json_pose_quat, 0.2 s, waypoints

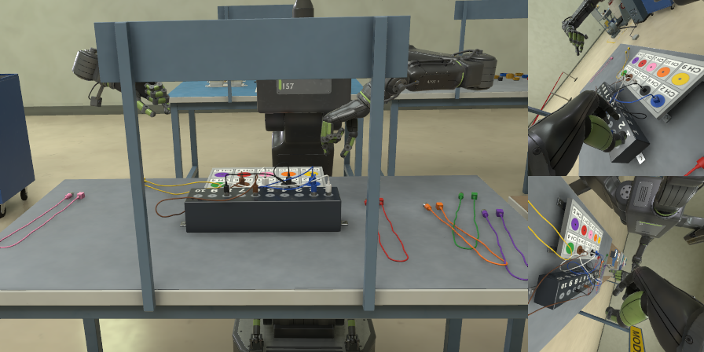R 396 -368 271, 65 57 -51, -65 76 1, 13, tips 15 27 124, 15 66 125, 6 43 74, -10 40 66, -22 39 59. L 411 69 168, 8 -14 -99, 16 98 -12, 13, tips 16 -26 124, 15 -66 126, 6 -43 74, -10 -40 66, -21 -39 60. Base. Camera 1724 -40 530, -95 -5 -31, -5 100 -2
{"right": {"position": [0.396, -0.368, 0.271], "rotation": [0.464, -0.299, 0.815, 0.178], "gripper": 0.013, "thumb": [0.015, 0.027, 0.124], "index": [0.015, 0.066, 0.125], "middle": [0.006, 0.043, 0.074], "ring": [-0.010, 0.040, 0.066], "little": [-0.022, 0.039, 0.059]}, "left": {"position": [0.411, 0.069, 0.168], "rotation": [0.046, 0.075, 0.994, -0.066], "gripper": 0.013, "thumb": [0.016, -0.026, 0.124], "index": [0.015, -0.066, 0.126], "middle": [0.006, -0.043, 0.074], "ring": [-0.010, -0.040, 0.066], "little": [-0.021, -0.039, 0.060]}, "base": [0.000, 0.000, 0.000]}

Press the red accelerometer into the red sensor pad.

{"right": {"rotation": [0.462, -0.299, 0.817, 0.174], "middle": [0.006, 0.044, 0.074], "ring": [-0.010, 0.040, 0.067]}, "left": {"position": [0.400, 0.155, 0.139], "rotation": [-0.166, 0.029, 0.985, -0.031], "gripper": 0.011, "thumb": [0.015, -0.029, 0.124], "index": [0.015, -0.065, 0.126], "middle": [0.006, -0.043, 0.075], "ring": [-0.010, -0.040, 0.067]}}
